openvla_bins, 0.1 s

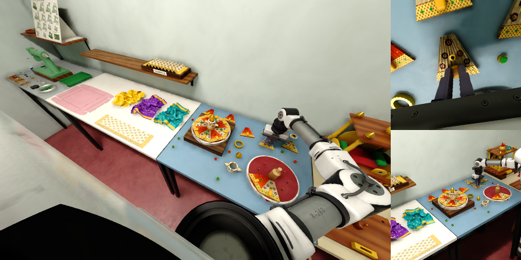R 424 80 763, 0 66 75, 89 34 -30, 13. Base. Camera 1451, 0 -67 -74

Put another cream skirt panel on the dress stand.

121 124 118 128 138 139 0 128 128 128
